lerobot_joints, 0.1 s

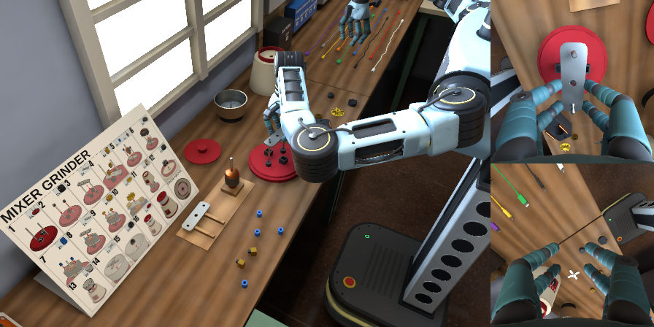R joints 68 75 -57 110 -91 103 68, 430 -355 201, 0 0 -100, -83 56 0, 36, tips 19 -26 131, 19 26 131, -19 26 131, -19 -26 131. L joints 72 41 -75 103 -103 95 51, 465 144 115, 1 0 -100, 99 -16 1, 26, tips 18 22 131, 19 -20 130, -19 -20 130, -19 21 131. Torso joints 667. Base. Camera 148 926 815, 35 -62 -70, -87 -49 0
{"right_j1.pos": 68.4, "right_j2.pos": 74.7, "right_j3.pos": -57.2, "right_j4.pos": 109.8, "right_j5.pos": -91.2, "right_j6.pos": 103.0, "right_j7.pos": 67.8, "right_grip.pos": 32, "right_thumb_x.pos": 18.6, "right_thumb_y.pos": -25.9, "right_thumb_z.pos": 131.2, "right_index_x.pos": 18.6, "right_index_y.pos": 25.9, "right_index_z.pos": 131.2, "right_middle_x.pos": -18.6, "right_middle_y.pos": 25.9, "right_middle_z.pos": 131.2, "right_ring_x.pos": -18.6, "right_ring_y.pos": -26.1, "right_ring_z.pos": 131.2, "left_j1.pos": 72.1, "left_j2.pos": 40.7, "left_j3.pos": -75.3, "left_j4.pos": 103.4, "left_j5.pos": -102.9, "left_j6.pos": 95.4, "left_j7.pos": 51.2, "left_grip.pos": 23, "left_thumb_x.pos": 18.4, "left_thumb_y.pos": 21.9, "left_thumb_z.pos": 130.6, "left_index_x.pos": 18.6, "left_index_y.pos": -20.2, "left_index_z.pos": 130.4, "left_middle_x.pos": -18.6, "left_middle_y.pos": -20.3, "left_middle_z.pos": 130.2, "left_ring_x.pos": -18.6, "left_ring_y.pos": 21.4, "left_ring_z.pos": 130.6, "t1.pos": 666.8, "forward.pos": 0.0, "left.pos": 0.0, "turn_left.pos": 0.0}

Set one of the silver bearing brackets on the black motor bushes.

{"right_j1.pos": 68.4, "right_j2.pos": 74.7, "right_j3.pos": -57.2, "right_j4.pos": 109.8, "right_j5.pos": -91.2, "right_j6.pos": 103.0, "right_j7.pos": 67.8, "right_grip.pos": 32, "right_thumb_x.pos": 18.6, "right_thumb_y.pos": -26.1, "right_thumb_z.pos": 131.2, "right_index_x.pos": 18.6, "right_index_y.pos": 26.0, "right_index_z.pos": 131.4, "right_middle_x.pos": -18.6, "right_middle_y.pos": 26.0, "right_middle_z.pos": 131.4, "right_ring_x.pos": -18.6, "right_ring_y.pos": -26.2, "right_ring_z.pos": 131.4, "left_j1.pos": 71.9, "left_j2.pos": 40.7, "left_j3.pos": -75.4, "left_j4.pos": 103.4, "left_j5.pos": -103.2, "left_j6.pos": 95.2, "left_j7.pos": 51.2, "left_grip.pos": 10, "left_thumb_x.pos": 18.4, "left_thumb_y.pos": 5.6, "left_thumb_z.pos": 125.4, "left_index_x.pos": 17.6, "left_index_y.pos": 5.9, "left_index_z.pos": 119.3, "left_middle_x.pos": -19.6, "left_middle_y.pos": 7.8, "left_middle_z.pos": 117.2, "left_ring_x.pos": -19.6, "left_ring_y.pos": -8.5, "left_ring_z.pos": 116.6, "t1.pos": 666.9, "forward.pos": 0.2, "left.pos": 0.2, "turn_left.pos": 0.0}
